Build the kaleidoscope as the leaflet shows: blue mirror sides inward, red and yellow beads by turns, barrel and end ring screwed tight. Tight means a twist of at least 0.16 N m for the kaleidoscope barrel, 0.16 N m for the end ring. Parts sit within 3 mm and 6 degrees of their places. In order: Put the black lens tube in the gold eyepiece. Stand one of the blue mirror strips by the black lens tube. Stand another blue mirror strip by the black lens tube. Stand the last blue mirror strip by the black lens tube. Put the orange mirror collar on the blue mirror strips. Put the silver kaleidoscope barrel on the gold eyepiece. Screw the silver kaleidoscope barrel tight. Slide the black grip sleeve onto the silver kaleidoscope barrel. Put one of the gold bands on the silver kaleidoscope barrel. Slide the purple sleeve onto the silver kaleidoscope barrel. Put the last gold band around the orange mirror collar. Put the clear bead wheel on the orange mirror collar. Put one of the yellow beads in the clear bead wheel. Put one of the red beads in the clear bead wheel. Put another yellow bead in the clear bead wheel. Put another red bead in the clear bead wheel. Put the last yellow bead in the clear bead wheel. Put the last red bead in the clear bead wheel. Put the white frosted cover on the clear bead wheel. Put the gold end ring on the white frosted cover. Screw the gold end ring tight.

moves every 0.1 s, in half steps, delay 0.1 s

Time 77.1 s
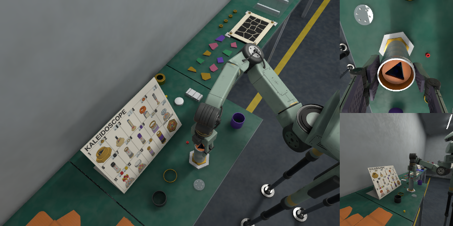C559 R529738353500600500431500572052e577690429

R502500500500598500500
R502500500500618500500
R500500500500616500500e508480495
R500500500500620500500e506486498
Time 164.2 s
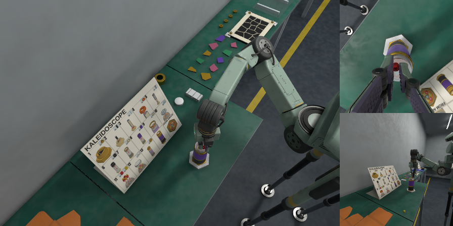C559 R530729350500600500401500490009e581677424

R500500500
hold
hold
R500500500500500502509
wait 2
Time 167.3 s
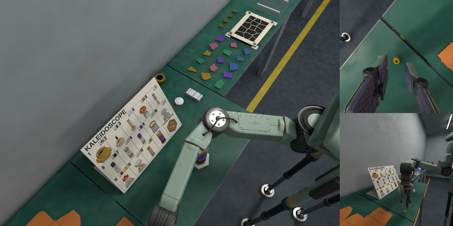C559 R493760277500600500401500490028e536695357

R498506500
R498514500
R498524500
R500530500
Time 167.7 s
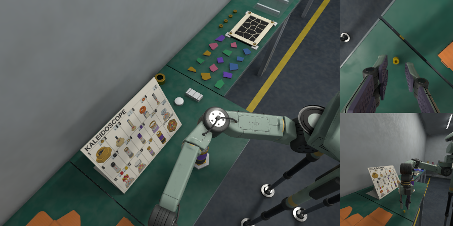C559 R493762278500600500401500490028e536696357

R500526500
R500520500
hold
hold
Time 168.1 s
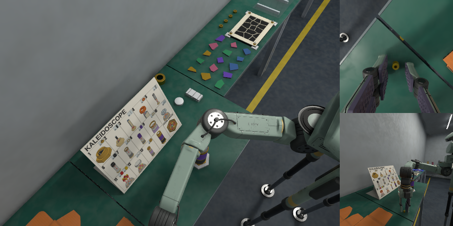C559 R493767277500600500401500490028e535698357

R500498500500500500480
R500500500
hold
hold
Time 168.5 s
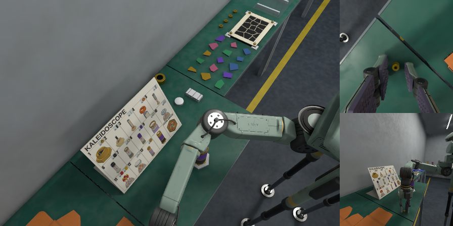C559 R493767277500600500401500490024e535698357

hold
hold
hold
hold
R502488504
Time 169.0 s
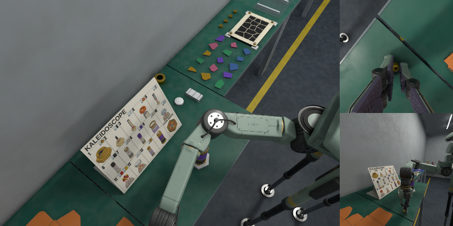C559 R493767277500600500401500490009e535698357

R507472512
R518454531
R532440552
R541432571
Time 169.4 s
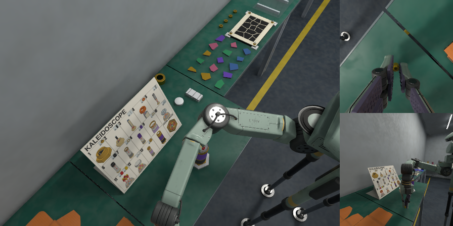C559 R495760282500600500401500490009e536694361

R548430583
R550430587
R553430590
R555436590e547476589
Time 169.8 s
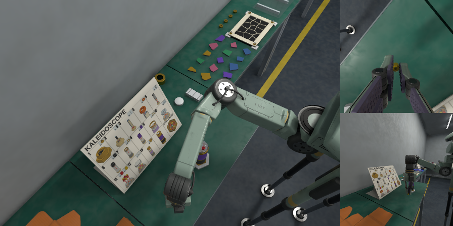C559 R505745300499600499401499490009e543684379

R555438592e545500591
R553442594e550500587
R553442598e562488584
R553448598e570486579
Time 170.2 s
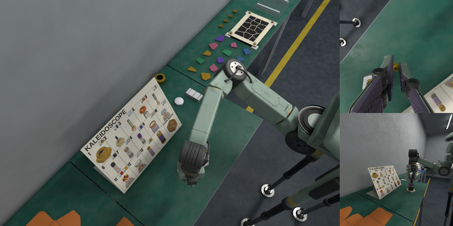C559 R516732320499600499401499490009e553680399

R555452600e576490577
R556460604e582500578
R551468601e583502570
R542484587e578496554
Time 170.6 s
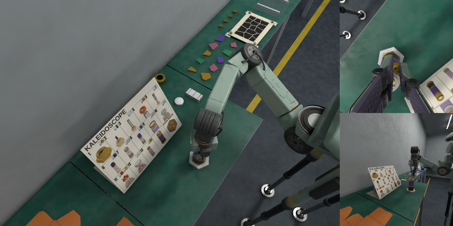C559 R527723341499600499401499490009e570679417

R531500564
R517516537
R505526512
R500520502
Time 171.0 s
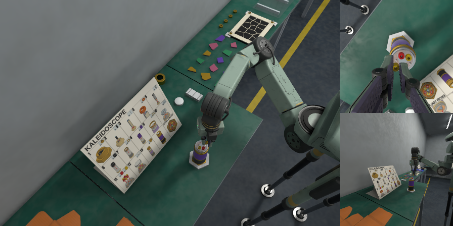C559 R533724353500600500401500490009e582680426

hold
R500500500
hold
hold
R500504500
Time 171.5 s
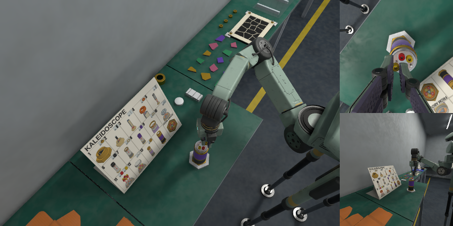C559 R533725353500600500401500490009e582680427

R500508500
R500512502
R500512502
R500510500
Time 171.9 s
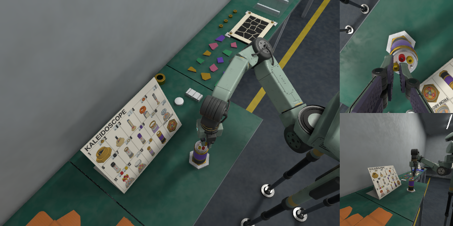C559 R533727353500600500401500490009e582681427

R498508500
R498506500
hold
hold
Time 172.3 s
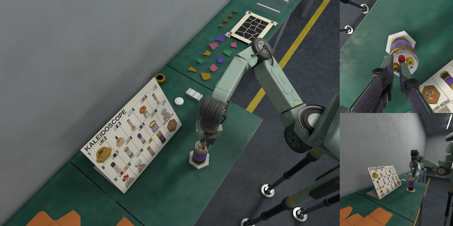C559 R532729353500600500401500490009e582682427

hold
R500500500500500500508
hold
hold
hold
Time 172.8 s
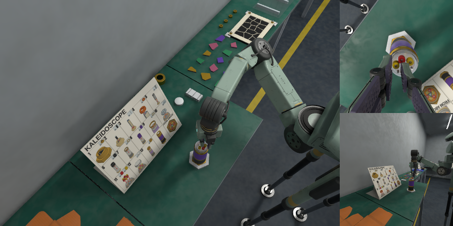C559 R532729353500600500401500490017e582682427

hold
hold
R500488502500498500500
R501476508500494500511
R500472532500484500500
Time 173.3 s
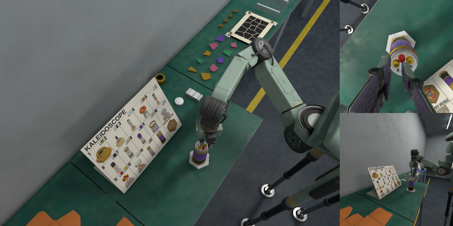C559 R532727353500600500401500489017e582681427

R498476558498470500500
R494484589498452500500e548526533
R492488611498434498500e561522534
R488494617498422498500e562512528
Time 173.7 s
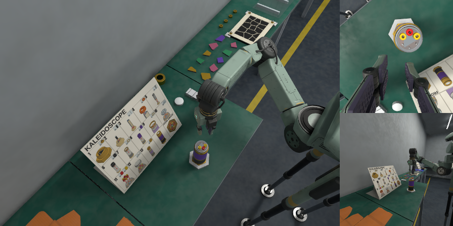C559 R531723368500600499408500462028e589685432

R486500613498416498500e555500518
R484504607498412496500e547490511
R481506604500412496500e529494506
R479508596500414496500e514494501
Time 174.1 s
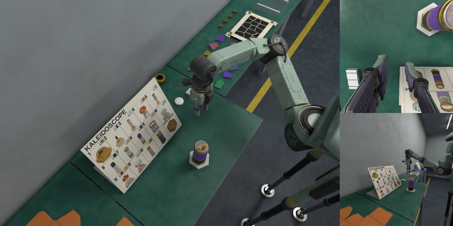C559 R528722392504600497447499415028e601686436

R474512590500414496500e506490498
R472512586502414498500e498492496
R468514587502414498500e488504499
R464516583502414498500e484496495
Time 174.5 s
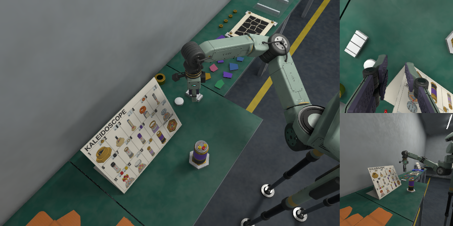C559 R522725411507600500507499400028e602685436

R461520577504414498500e477498494
R457520575506414498500e470514496
R453524572504416498500
R447530570504414498500
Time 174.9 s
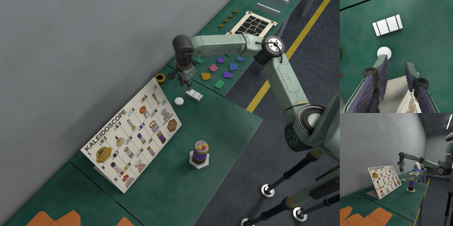C559 R514729428508599506565500424028e597686436

R443534564506416500500
R436536559506416500500
R430540555506416500500
R423546550506416502500
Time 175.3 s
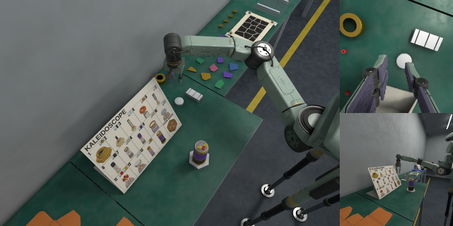C559 R501736441504599512597499475028e589692434

R419550544506418504500
R412558536506422504500
R406564531506424504500
R407564523506434504500
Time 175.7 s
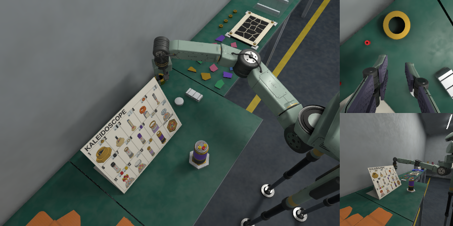C559 R484748450495599514594500534028e577699430

R417560516504448504500
R436546509504470504500
R456532505
R476516502502496502500
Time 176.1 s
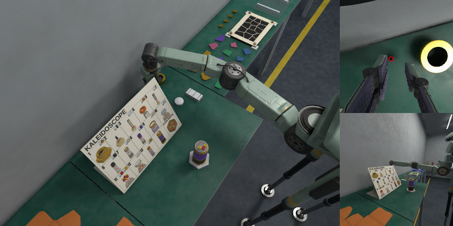C559 R469759454490599513579500561028e562706419

hold
R498498498502500502500
hold
hold
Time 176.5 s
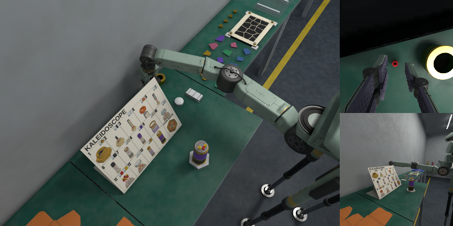C559 R467760454489598514579500562028e559707417

R498500498
hold
R498500498
hold
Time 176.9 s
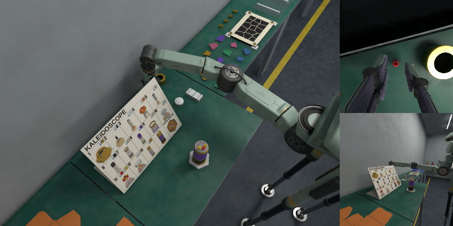C559 R467760454489598514579500562028e559707417

R498500500
R498500500
hold
hold
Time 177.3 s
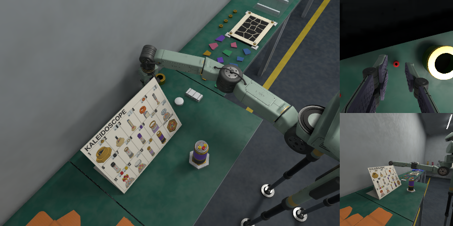C559 R466760453489598514579500562028e559707416

R500506500
R500514500
R502526498
R502532498
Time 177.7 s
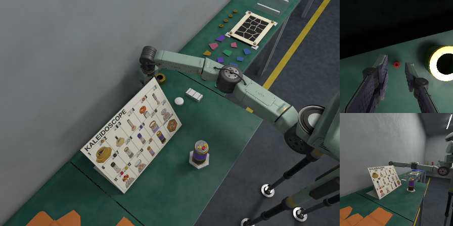C559 R466762453489598514579500562028e559708416

R500528500
R500520500
R500510500
hold
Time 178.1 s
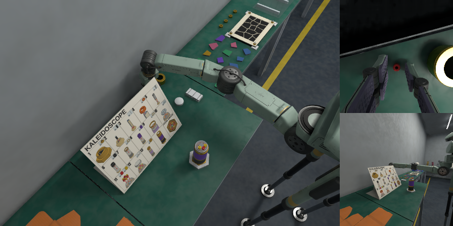C559 R467767453489598514579500562028e560710417

hold
R500500500500500500480
hold
hold
hold
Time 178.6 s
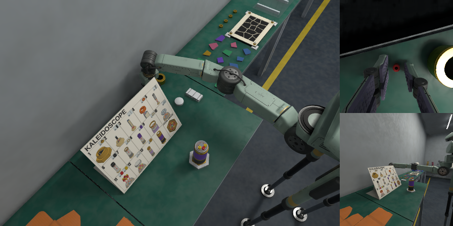C559 R467768453489598514579500562023e560711417

hold
hold
hold
hold
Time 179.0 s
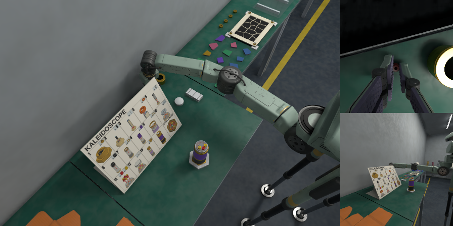C559 R467768453489598514579500562009e560711417

hold
hold
R502500500
hold
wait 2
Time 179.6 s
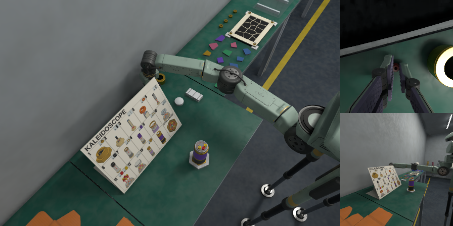C559 R467768453489598514579500562009e560711418

R504488500
R512474497
R533460490
R555452478
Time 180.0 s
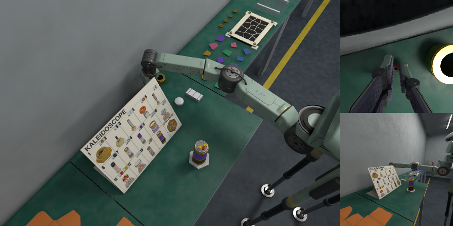C559 R468765453489598515579500562009e562709419

R574446467498500498500
R585440452496500498500
R588442439496500496500
R581446432494500496500
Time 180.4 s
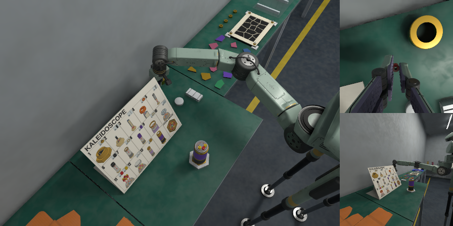C559 R482754446489598514579500562009e579702432

R575450424494500494500e556478520
R572452417494500494500
R566452411494500494500
R561454405494500494500
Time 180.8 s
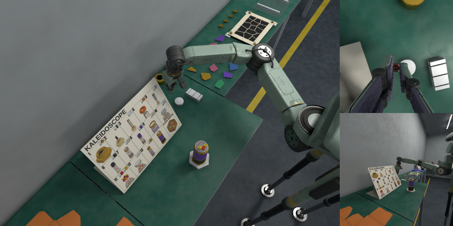C559 R499743431491599512579500562009e593697437

R555458402492500495500
R551460398492500495500
R544462395494500494500
R540462389493500492500
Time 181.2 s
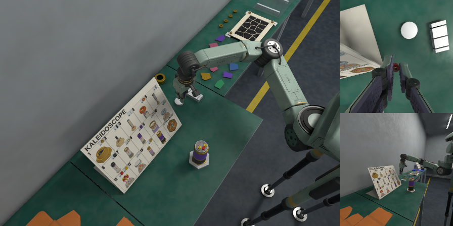C559 R512734411493599508579501562009e599691438

R534466387492500495500
R530470388494500494500
R528474388494500494500
R524474386494500496500
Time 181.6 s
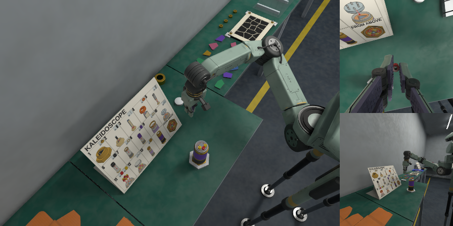C559 R520726387497600504579500562009e595685435

R518478384494500496500
R514484387
R509494407496500496500
R505502429
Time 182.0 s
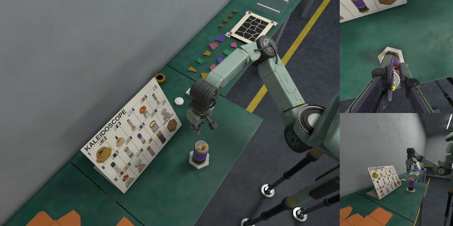C559 R525722364499600502579500562009e585679428

R501516462
R501524486
R500516498
hold
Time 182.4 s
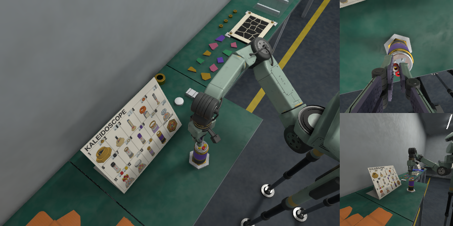C559 R526725354500600501579500561009e580679424

hold
R498502500
R498506500
R500508498
R500510498
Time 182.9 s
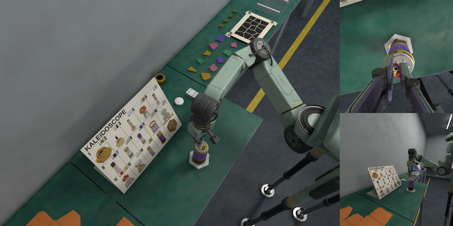C559 R525726354500600500579500561009e580679425

R500512498
R500512500
R500510500
hold
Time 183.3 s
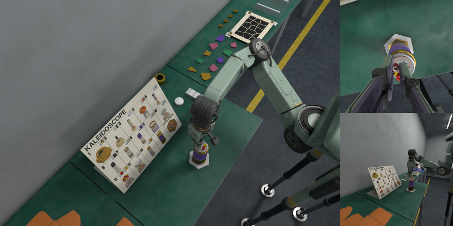C559 R526728354500600500579500562009e580680425

R500502500
hold
hold
R500500500500500500508
hold
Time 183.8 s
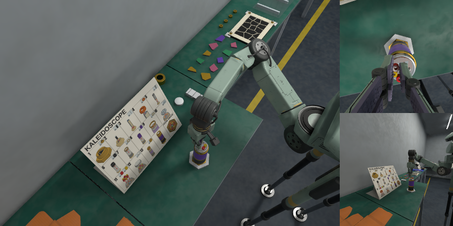C559 R526729354500600500579500561009e580681425

hold
hold
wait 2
R500492500
R500480500
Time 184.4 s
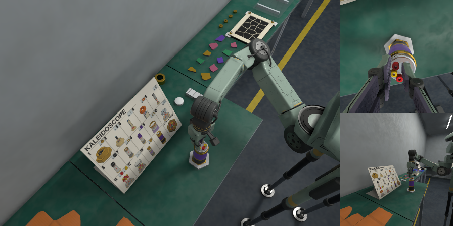C559 R526729354500600500579500561017e580681425

R500468500
R500460500
R500464500
R500476500
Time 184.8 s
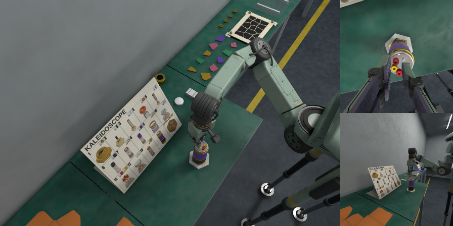C559 R526723354500600500579500562017e580678424

R500488500
hold
hold
hold
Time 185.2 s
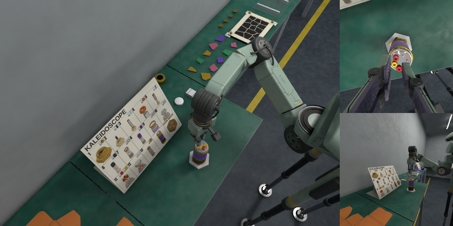C559 R526719354500600500579500562017e580677423

B504501500
B514506500
B529512500
B542517500
B549520501
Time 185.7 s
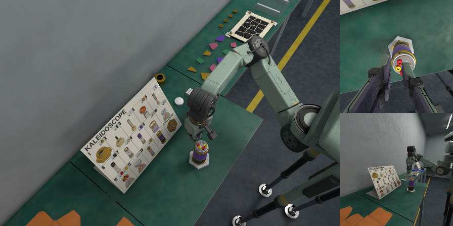C559 R520719355499600500579500561017e574677425

B550520501
B545518500
B535514500
B520508500
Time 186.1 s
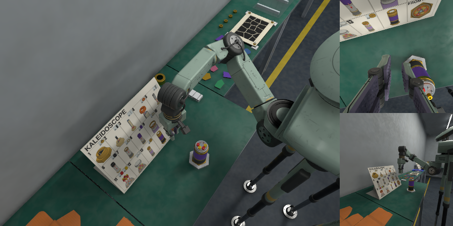C559 R498720361500600500579500562017e552677431

hold
hold
hold
hold
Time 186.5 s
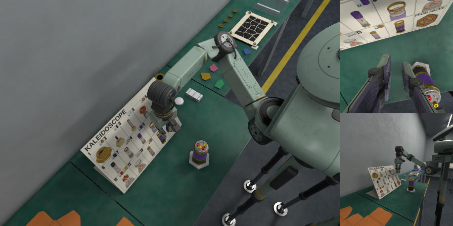C559 R493719362500600500579500562017e547677432

hold
hold
R492488507500500500511
R481476515
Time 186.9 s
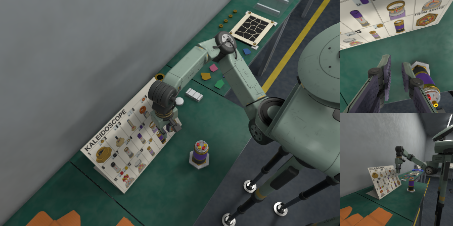C559 R493719362500600500579500562017e547677432

R462456531498502504500
R447442546496504506500
R434436559495506508500
R426438565495510508500
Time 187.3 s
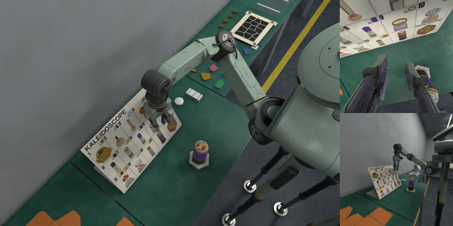C559 R485711368498600499580503560028e547675431

R423444568497514510500
R419448572499516508500
R415462574500518506500
R413478574502520504500
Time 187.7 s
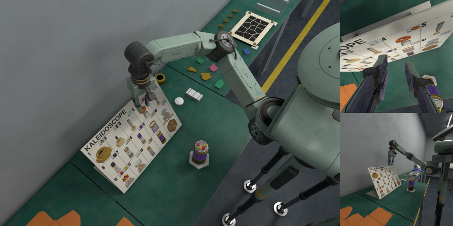C559 R469698382492600495584509553028e545673428

R413506572504520502500
R420532562504520500500
R429566551506520500500
R441590540508520497500
